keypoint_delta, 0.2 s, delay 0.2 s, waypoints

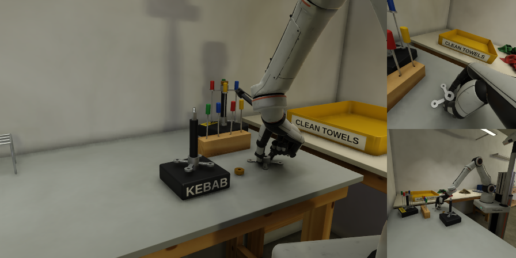R 242 394 974, -20 93 30, 83 -1 56, 14, tips 22 40 176, 22 89 178, 9 62 102, -14 58 90, -30 56 81. Camera 417, 0 30 96, 100 -1 0

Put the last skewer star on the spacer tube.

R499500501510499508488500492t501508498i501491498m500500493r500501494l501502495
